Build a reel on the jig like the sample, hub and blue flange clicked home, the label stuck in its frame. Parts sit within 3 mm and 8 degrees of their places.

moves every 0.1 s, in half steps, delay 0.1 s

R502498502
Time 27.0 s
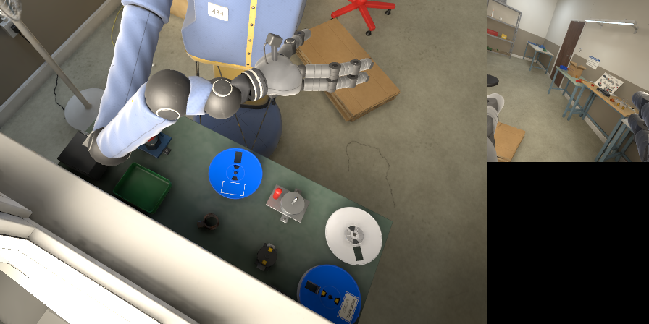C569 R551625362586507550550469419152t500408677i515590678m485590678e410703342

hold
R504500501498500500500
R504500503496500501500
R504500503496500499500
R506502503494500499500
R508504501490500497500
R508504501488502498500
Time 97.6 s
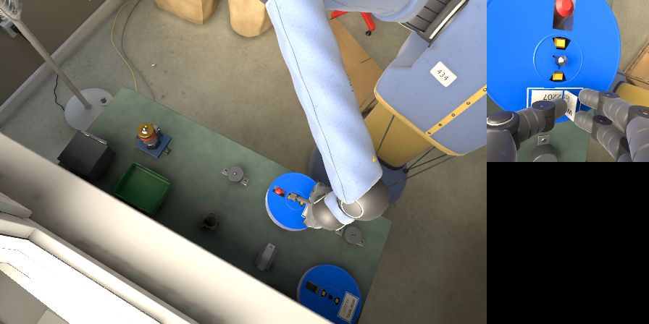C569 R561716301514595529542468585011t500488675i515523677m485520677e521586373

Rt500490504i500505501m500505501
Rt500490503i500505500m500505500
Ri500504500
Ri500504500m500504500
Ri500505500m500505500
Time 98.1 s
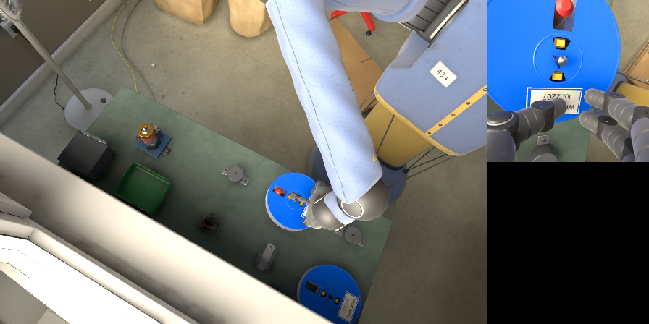C569 R561716301514595529542468585019t500487675i515530678m485527678e521586373

hold
Ri500505500m500504500
Ri500505500m500505500
Ri500505500m500505500
Ri500505500m500505500
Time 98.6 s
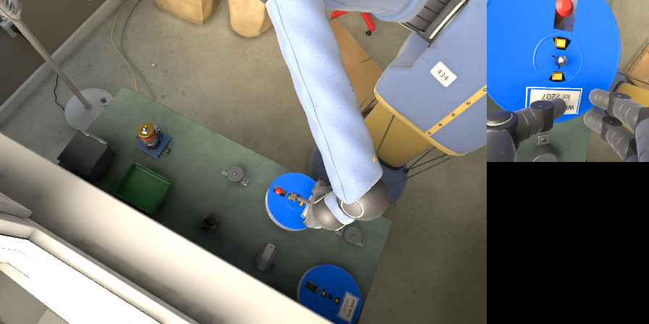C569 R561716301514595529542468585025t500486675i515536678m485532678e521586373

Ri500505500m500505500
Ri500505500m500505500
Rm500505500
Rm500505500
Rm500505500
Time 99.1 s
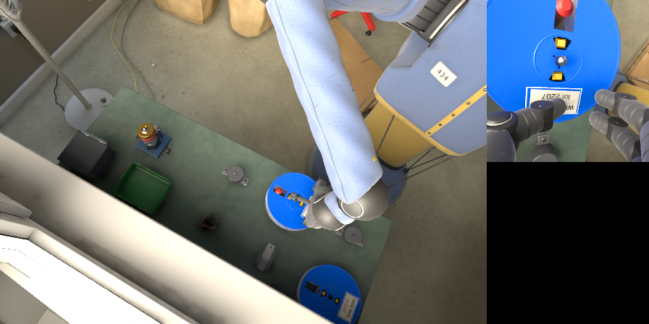C569 R561716301514595529542468585032t500486675i515543678m485539678e521586373

hold
hold
hold
R497502490
R491500481
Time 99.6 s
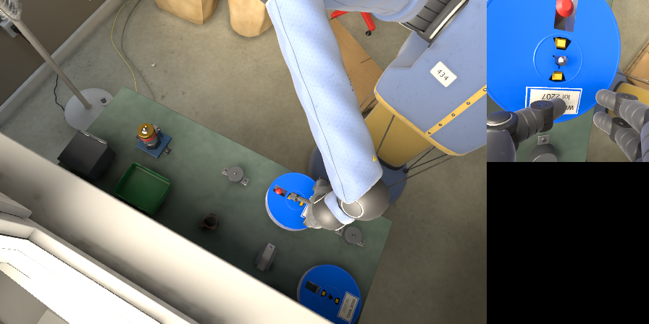C569 R561716301514595529542468585036t500486675i515544678m485544678e521586373

R489500477
R491498477t500492503
R496494488t500492503
R504488503
R515488524t500494502
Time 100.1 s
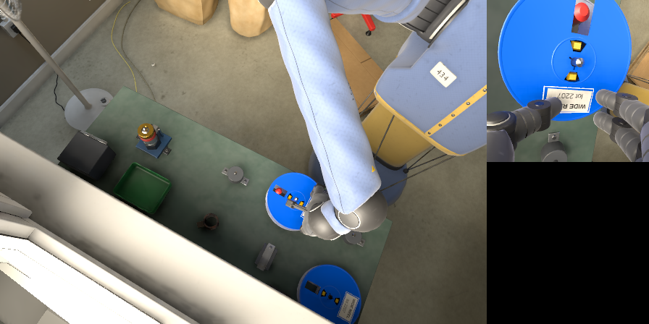C569 R558715297515595529542468585042t500480678i515544678m485544678e523586370

R524492541t500496501
R526500545t500496501
R523504539
R515508522t500497501
R507512509502500500500t500496501
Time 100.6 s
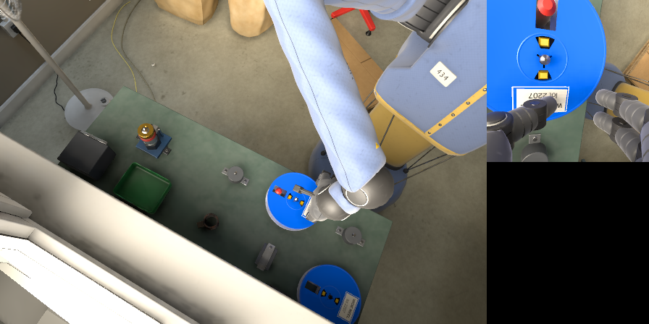C569 R563714306514595528542469585047t500475679i515544678m485544678e519585377

R504512503t500495501
Rt500497501
R507504505
R505498505e503498496
R504498503
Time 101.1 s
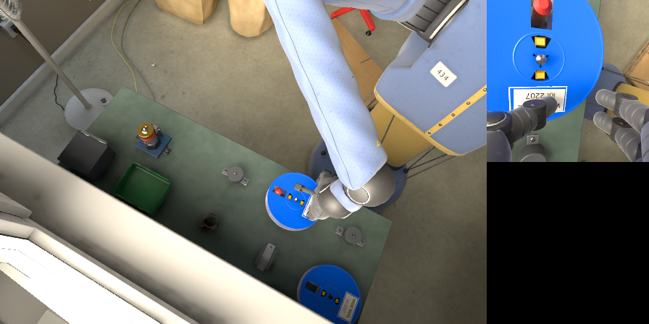C569 R564714307513595528542469585047t500475679i515544678m485544678e519585378

hold
Rt500498501
hold
R502498500t500489497i500491500m500491500
R502486500500500500500t500478496i500499500m500499500
R502472500496500503500t500468495i500508500m500507500
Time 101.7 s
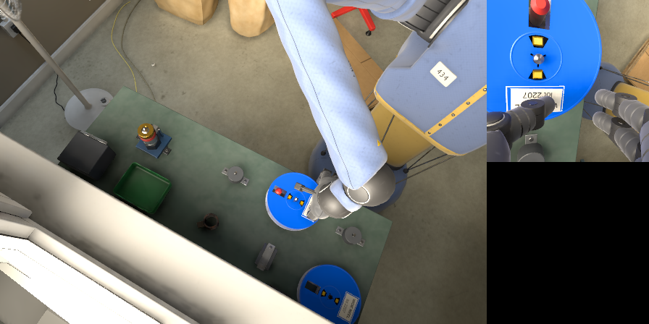C569 R564714307514595528542468585049t500469678i515541678m485541678e519584378

R502466500485500508500t500478498
R502468500472500514500t500492500
R502464500458502522500t500502502
R504460497451504525500e480476595
R502456498447502525500t500502501e484478595
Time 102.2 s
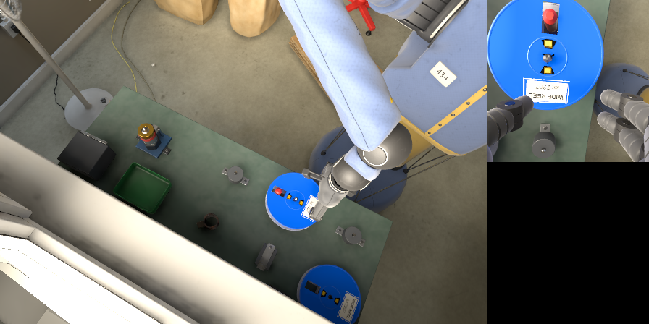C569 R563707306504599509544490589082t500446676i515550678m485550678e517579391

R502458498445502527500t500501500e487486586
R502460498445502527500e489492572
R502462498447502527500e491496556
R502464498449502525500e493500537
R502468498453502522500
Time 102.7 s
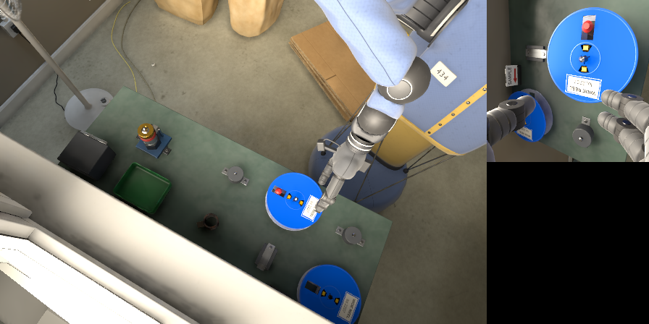C569 R562695304477587457540549577080t500448677i515551678m485550678e515574410

R502476498466502517500
R502488498485500510500
R502496498497500504500
hold
hold
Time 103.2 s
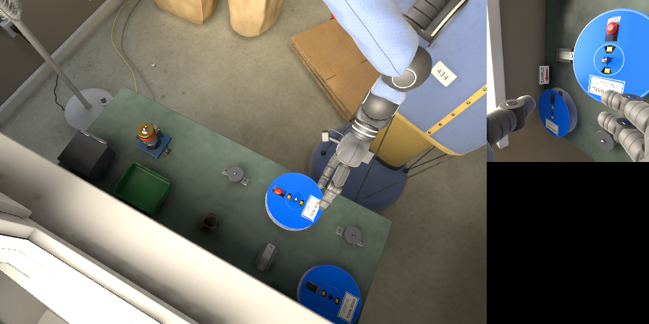C569 R562690303468573440535568565080t500448677i515551678m485550678e515573412

hold
hold
hold
hold
hold
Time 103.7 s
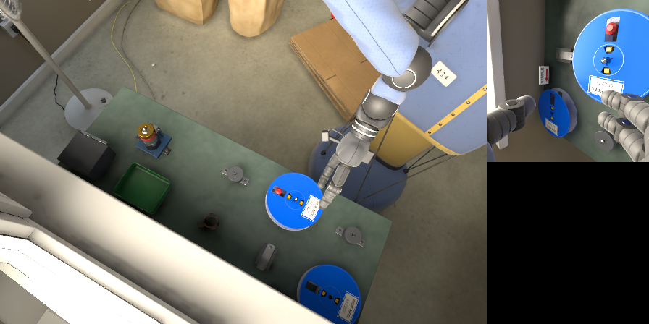C569 R562690303468574440535568565080t500448677i515551678m485550678e515573412

hold
hold
hold
hold
hold
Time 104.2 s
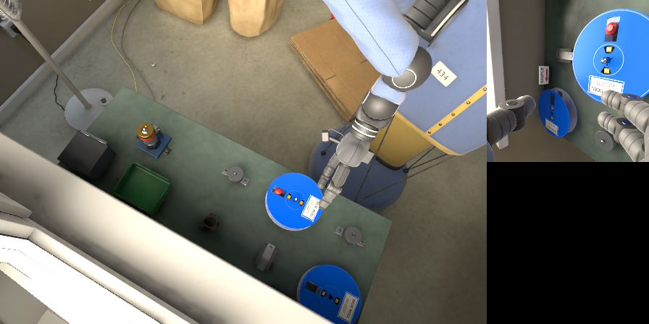C569 R562690303468574440535568565080t500448677i515551678m485550678e515573412

done
